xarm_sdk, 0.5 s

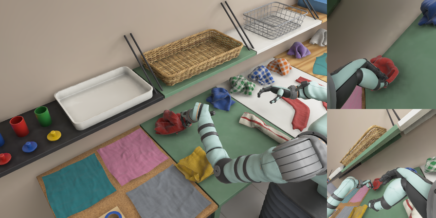R 434 -150 211, 1 99 -17, 100 -1 0, 54, tips 13 6 104, 18 73 105, 4 73 105. L 639 145 62, 9 -1 -100, -100 0 -9, 0, tips 12 -35 104, 19 -40 105, 4 -37 103. Base. Camera -145 796 1028, 64 -42 -65, -58 -81 -4
right.set_servo_cartesian([433.9, -150.3, 210.6, -179.9, -80.2, 89.5])
right.set_gripper_position(573)
right.move_thumb(12.9, 5.8, 104.3)
right.move_index(18.0, 72.7, 105.4)
right.move_middle(3.6, 72.9, 104.9)
left.set_servo_cartesian([638.6, 144.7, 61.8, -175.0, -0.5, -90.3])
left.set_gripper_position(0)
left.move_thumb(12.3, -34.7, 104.4)
left.move_index(19.3, -39.8, 104.8)
left.move_middle(4.1, -36.8, 103.4)
base.move(0.0, 0.0, 0.0)

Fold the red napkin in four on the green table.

right.set_servo_cartesian([433.7, -150.4, 210.5, -179.9, -80.2, 89.5])
right.set_gripper_position(576)
right.move_thumb(12.9, 5.6, 104.2)
right.move_index(18.0, 72.9, 105.4)
right.move_middle(3.6, 73.1, 104.9)
left.set_servo_cartesian([602.5, 103.1, 93.8, -173.6, -8.7, -91.1])
left.move_thumb(14.6, -53.6, 96.3)
left.move_index(15.7, -27.5, 99.3)
left.move_middle(4.2, -33.6, 101.6)
base.move(-0.1, 0.1, 0.0)
